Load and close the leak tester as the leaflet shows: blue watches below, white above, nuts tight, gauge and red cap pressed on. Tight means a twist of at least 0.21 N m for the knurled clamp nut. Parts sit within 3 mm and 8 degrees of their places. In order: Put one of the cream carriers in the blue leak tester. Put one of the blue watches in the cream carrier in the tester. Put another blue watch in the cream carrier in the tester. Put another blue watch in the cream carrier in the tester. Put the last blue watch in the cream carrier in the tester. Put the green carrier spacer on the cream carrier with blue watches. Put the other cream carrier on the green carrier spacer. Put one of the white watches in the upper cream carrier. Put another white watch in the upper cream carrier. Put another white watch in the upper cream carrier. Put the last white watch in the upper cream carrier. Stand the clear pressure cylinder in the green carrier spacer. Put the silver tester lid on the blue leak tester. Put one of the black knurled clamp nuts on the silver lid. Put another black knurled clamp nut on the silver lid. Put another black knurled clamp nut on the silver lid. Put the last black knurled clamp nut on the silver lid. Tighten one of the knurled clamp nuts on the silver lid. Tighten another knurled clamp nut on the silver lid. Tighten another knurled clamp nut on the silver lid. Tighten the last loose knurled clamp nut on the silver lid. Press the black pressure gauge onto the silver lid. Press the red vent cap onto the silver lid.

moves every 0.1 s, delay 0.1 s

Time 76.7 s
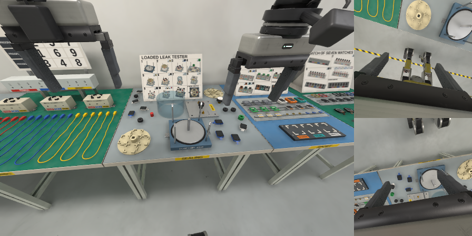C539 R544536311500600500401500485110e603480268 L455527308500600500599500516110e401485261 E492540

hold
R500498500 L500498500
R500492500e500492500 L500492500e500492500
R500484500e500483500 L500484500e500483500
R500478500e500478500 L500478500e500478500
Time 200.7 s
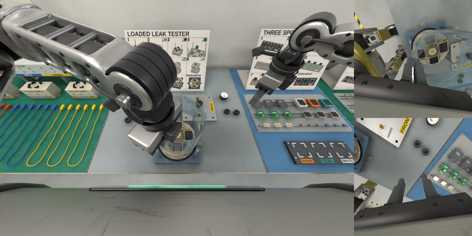C557 R573584323500600500570500571040e623528271 L491579280500600502550499587006e425520307 E500558

L500529500e502514501
L500530500
L500529500
L500528500
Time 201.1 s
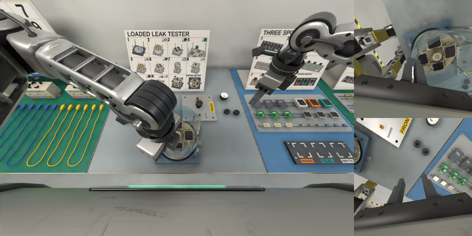C557 R573584323500600500570500571040e623528271 L491592280500600501550499587006e426527307 E500558

L500524500
L500520500
L500515500
L500511500
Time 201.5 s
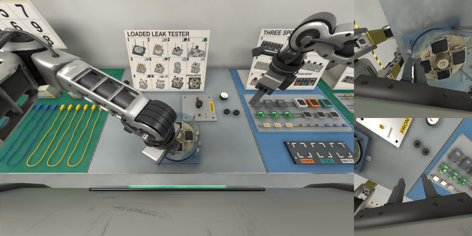C557 R573584323500600500570500571040e623528271 L491603280500600501550499587006e426534307 E500558

L501507501
L501504500
L500502500
L500501500
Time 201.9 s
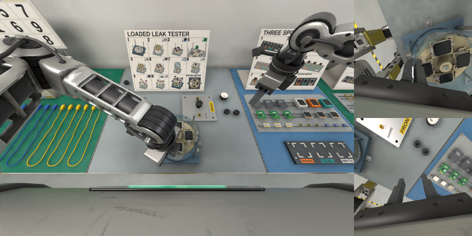C557 R573584323500600500570500571040e623528271 L492606280500600501550499587006e427536307 E500558

hold
L500500500
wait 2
L500501501500500500510
L500501501500500500509
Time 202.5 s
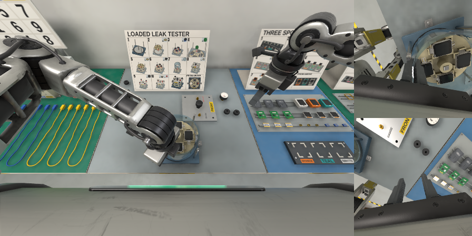C557 R573584323500600500570500571040e623528271 L491606280500600502550499587006e426537307 E500558

hold
hold
R496500502500499500500 L500496499
R490500506500497500500 L500489499
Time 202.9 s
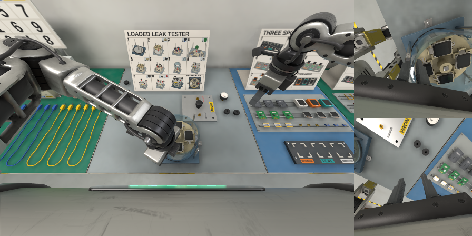C557 R573584323500600500570500571040e623528271 L491607280500600502550499587015e426537307 E500558

R479500513500493500520 L499478502500498500500
R466501521500488500500 L497465506499496499500
R456508527500484500500 L491463514499492498539
R450519530500482500500 L484472526498485496500
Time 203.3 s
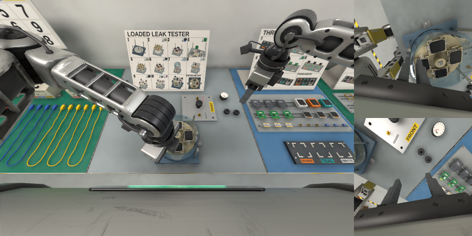C557 R564584329500600499562501578060e617529280 L491597281501600501547499588015e424531307 E500558

R448532531501482500500 L478483538497478493500
R448542531501482500500 L473493546497472491500
R453547528501484500500 L471499550498470491500e453500469
R463547522501487500500 L471500552500470490500e463500470
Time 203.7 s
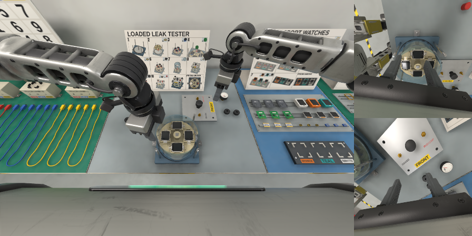C557 R542597342500600499539501592060e598535297 L482588296510599499517499598054e404527298 E500558

R476540515501491501500e470515511 L471499553501470490500
R488529508e483512504 L471500553502469491500
R496516503501499500500e493507501 L470500553503469491500
R500507500 L470500554504470491500
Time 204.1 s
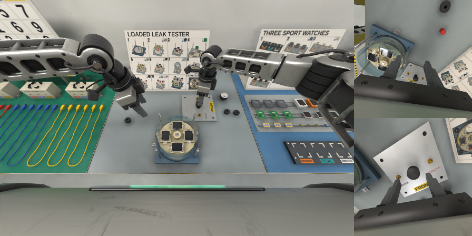C557 R530614349500600499526501597060e584543303 L469589320524597508471499596054e391528286 E500558

L469499554506470492500
L469499554507469492500
L468499555507469493500
L468499556508470494500
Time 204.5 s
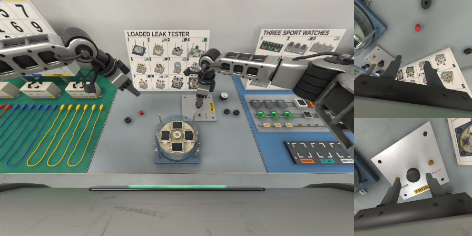C557 R530615349500600500526500597060e583543303 L455588343528592527431500572054e386530280 E500558

L468500555509470495500
L467502555509469496500e508503509
L466510555510469497500e513506514
L466523554510470498500e520513520
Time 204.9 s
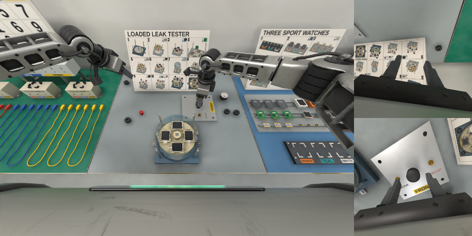C557 R530615349500600500526500597060e583543303 L440589368517586549406500533054e389532283 E500558

L467535552510471499500
L469542549510472500500
L475546539508477501500
L484546526505484502500
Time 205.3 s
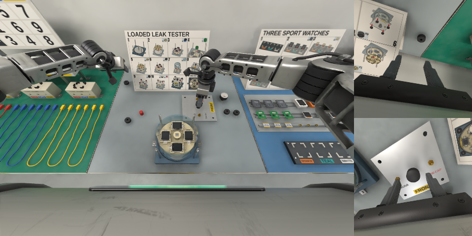C557 R530616349500600500526500597060e583544303 L424602390494577563401501489054e400540292 E500558

L492538514503491501500
L499527505
L502515501501499501500
L503506500
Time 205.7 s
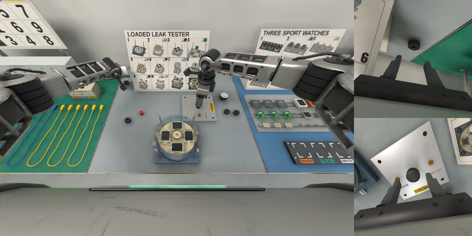C557 R530616349500600500526500597060e583544303 L419619398483574565404501474054e412550297 E500558

hold
L501501500
hold
hold
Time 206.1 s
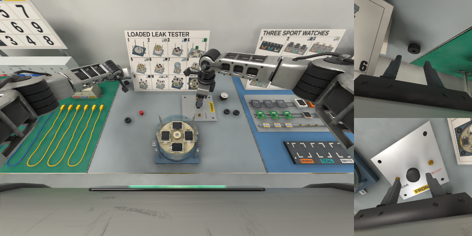C557 R530616349500600500526500597060e583544303 L419620398482574565404500473054e414551298 E500558

hold
R499508501
R499516501
R500519501
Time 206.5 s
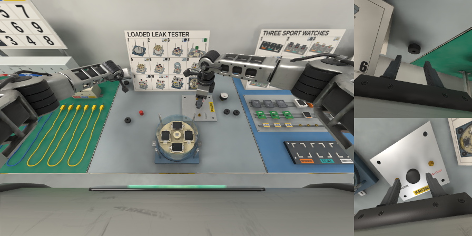C557 R530618349500600500526500597060e583544303 L420620398482574565404500473054e414551298 E500558

R500518500
R500512500
R500505500501500501460
R500501500501500500460
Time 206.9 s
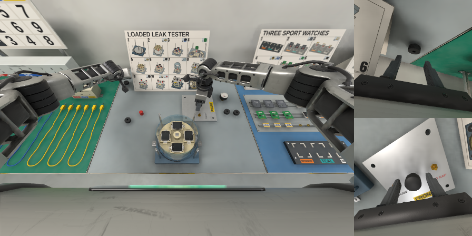C557 R530624349500600500526500597060e581548303 L420620398482574565404500473054e414551298 E500558

R500500500500500500460
R499500500500499500490
R499500500500500500490
R500500500500500500490
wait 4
R499492500
R499482500
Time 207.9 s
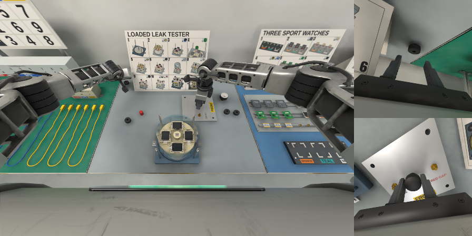C557 R530624349500600500526500597035e581548303 L420620398482574565404500473054e414551298 E500558

R499464502
R499449501
R499442499500502500500
R496442494500506500500
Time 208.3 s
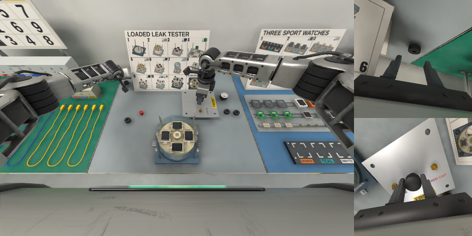C557 R530611349500600500526500597035e584542303 L420620398482574565404500473054e414551297 E500558

R490444482500515500500
R482448470500526501500
R476461459500536501500
R472475452500542500500
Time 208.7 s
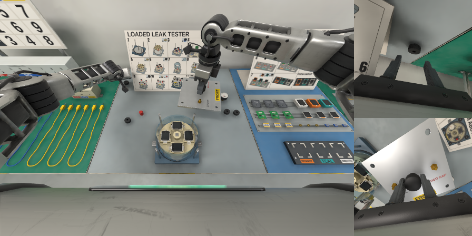C557 R526588342500600500547500588035e587532304 L419620398482574565404500473054e414551297 E500558

R471487450500543500500
R471494451500543500500
R471497450499543500500
R471498450499543500500
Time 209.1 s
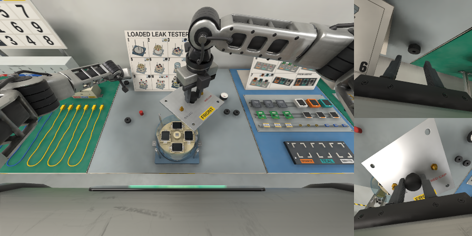C557 R514582321500600501591499541035e584531305 L420620398482574565404500473054e414551297 E500558

R474499455500539500500
R478500463500531501500
R486504475500521501500
R493509488499510500500
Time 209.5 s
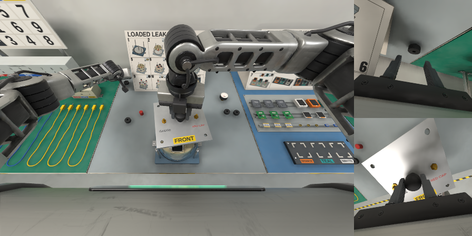C557 R503582302500600501599500484035e574533308 L420620398482574565404500473054e414551298 E500558

R497509496499503500500
hold
hold
hold
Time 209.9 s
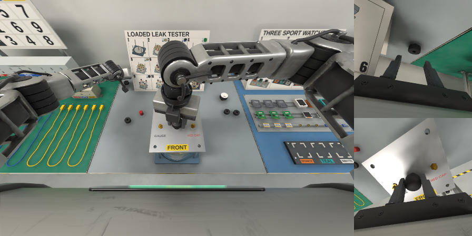C557 R501586298500600500597500475035e572535308 L420620398482574565404500473054e414551297 E500558

hold
R500499499500501500500 L501507501
R501501498500502500500 L502515502
R501502498 L502518501
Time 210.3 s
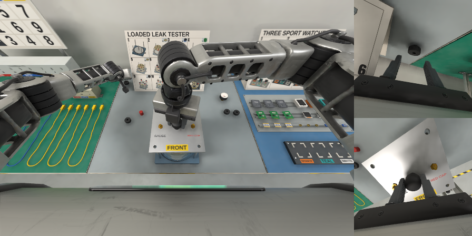C557 R501586298500600500596500474035e572535308 L420623398482574565404500473054e415552298 E500558

R500502499 L501515501500500499500
R500502500 L500510500
R500503500 L500505500500500500460
R500504500 L499503500499500501460
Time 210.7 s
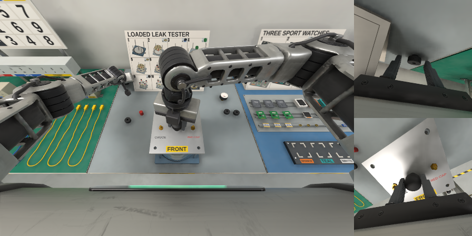C557 R501588298500600500596500473035e572536308 L420628399483574565404501473053e420556299 E500558

R500504500 L499502500499500501461
R500504500
R500503501e500499500
R500501501e499499500
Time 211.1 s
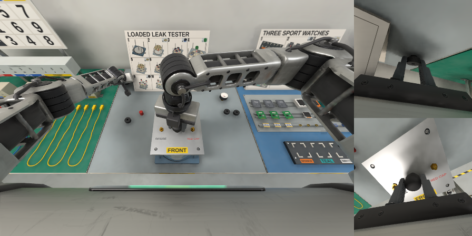C557 R501591298500600500596500473035e573538308 L420628399483574565403501474029e420556299 E500558

Re499499500
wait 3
R500498500
R499499500500501500500
R499500500
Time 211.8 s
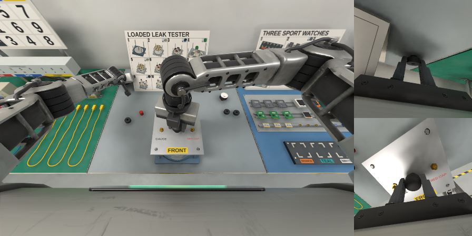C557 R501592298500600500596500473035e573538308 L420628399483574565403501474029e421556299 E500558

R500501500
R500502500
R500502500
R500502500
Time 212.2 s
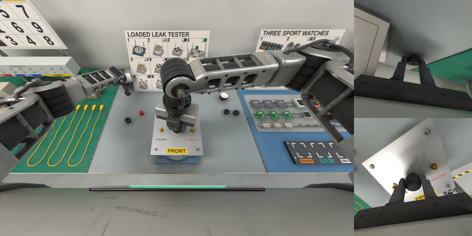C557 R501594298500600500596500472035e572539308 L420628399483574565403501474029e420556299 E500558

R500501500
R500500500
R500499500
R500499500
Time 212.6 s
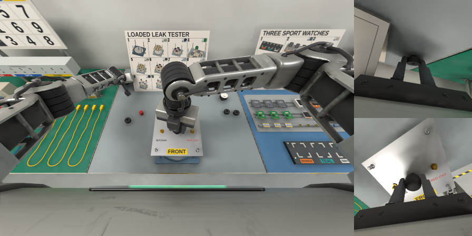C557 R501595298500600500596500472035e573540307 L420628399483574565403501474029e420556299 E500558

hold
hold
R499500500500500500510
hold
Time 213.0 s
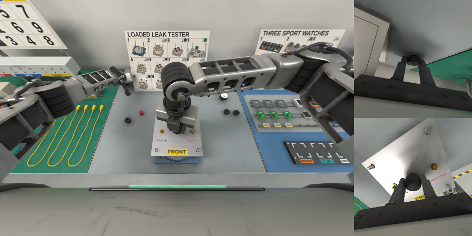C557 R501595298500600500596500472035e573540307 L420628399483574565403501474029e421556299 E500558

hold
hold
R501497501 L499497499
R501489501 L499490499
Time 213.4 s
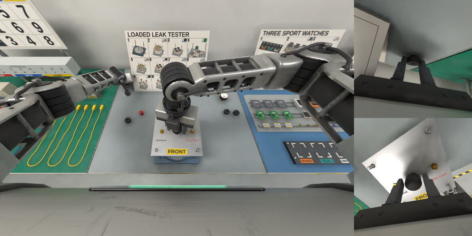C557 R501595298500600500596500472045e572540307 L420628399483574565404501474029e421556299 E500558

R502482501500501500500 L503476498500502500500
R505480502500502500500 L508462491500505500500
R512484506500506500500 L514455482500508500500
R523492512500511500500 L522454473500512500500e458473482
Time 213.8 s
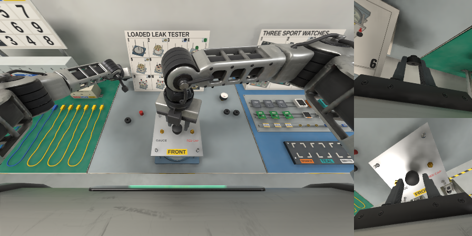C557 R503588299500600500595500470045e574537308 L423616396486574566402500478029e412550297 E500558

R532498517500515500508 L528455467500516500500e461473479
R542500522500519500500 L534452459499520500500e465475477
R550500526500523499500 L539449453499523499500e468474475
R554500528500526499500 L541456450500524499500e474479476
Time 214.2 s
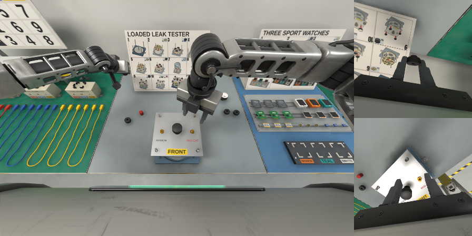C557 R519586307500600500585500447053e588535303 L436595380503574567400500504029e395539288 E500558

R555501528500526500500 L541468449500524500500e481484480
R555503529500526500500 L541482449499524500500
R555506529500526500500 L542493449499524500500
R554517529500526500500 L542499449500524499500
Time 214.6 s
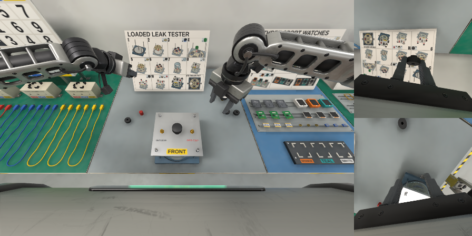C557 R543587320500600500557500418053e606534291 L453583358526574562408500538029e385532279 E500558

R554530529500526499500e518504479 L541501448499524499500
R554540528500525499500 L541500447499524500500
R553546528501524499500 L541500448500524500500e500497501
R545548523501521500500 L539501450500523499500
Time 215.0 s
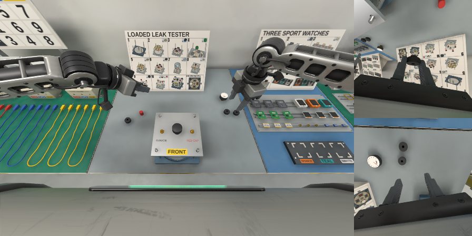C557 R566601333500600499521499402053e615536281 L471583335546574549427501568029e383532275 E500558

R535547518501516500500 L535500454499521499500
R520536511501510499500 L525500465499516500500
R507524505 L516500478500510500500
R500512502500501500500 L508500489500505500500
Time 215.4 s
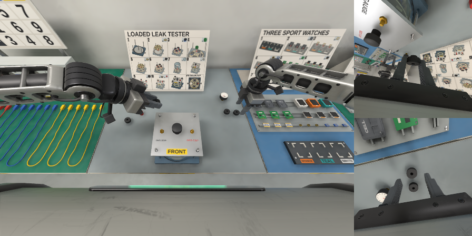C557 R580619339500600500500500400053e615542280 L484582318558574535448501585029e384532277 E500558

R499504500500500500500
hold
hold
R500500500
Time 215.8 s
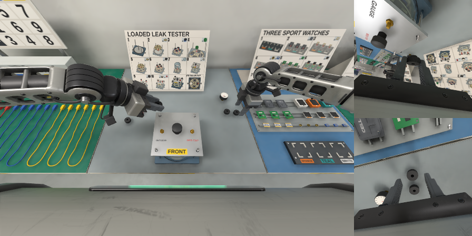C557 R580621339500600500500500400053e614543280 L486582317559574533450501587029e385532278 E500558

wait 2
R500508501 L499503499498500502500
R500516502 L497506498497500505500
R499519501 L498511499498500504500
R500517500 L500516500
